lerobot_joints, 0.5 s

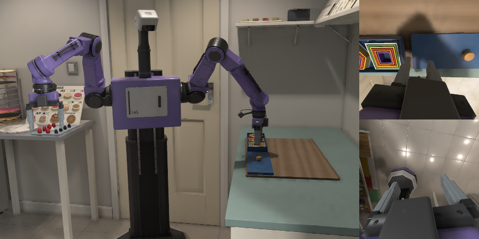R joints 152 -3 -27 85 40 -85 -3, 521 -389 1064, 0 0 -100, 0 -100 0, 94. L joints 140 8 -66 129 69 -47 -38, 201 540 864, -1 0 -100, 87 -50 -1, 38. Torso joints 692. Camera 1881 -90 1344, -97 14 -20, 14 99 -2
{"right_j1.pos": 152.3, "right_j2.pos": -3.0, "right_j3.pos": -26.5, "right_j4.pos": 85.0, "right_j5.pos": 39.8, "right_j6.pos": -84.8, "right_j7.pos": -3.0, "right_grip.pos": 100, "left_j1.pos": 139.6, "left_j2.pos": 8.1, "left_j3.pos": -66.4, "left_j4.pos": 129.4, "left_j5.pos": 69.0, "left_j6.pos": -47.3, "left_j7.pos": -38.2, "left_grip.pos": 40, "t1.pos": 691.5}

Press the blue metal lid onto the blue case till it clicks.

{"right_j1.pos": 152.3, "right_j2.pos": -3.0, "right_j3.pos": -26.5, "right_j4.pos": 85.0, "right_j5.pos": 39.8, "right_j6.pos": -84.9, "right_j7.pos": -3.0, "right_grip.pos": 100, "left_j1.pos": 134.0, "left_j2.pos": -2.6, "left_j3.pos": -54.0, "left_j4.pos": 122.0, "left_j5.pos": 71.8, "left_j6.pos": -53.0, "left_j7.pos": -6.5, "left_grip.pos": 40, "t1.pos": 691.3}
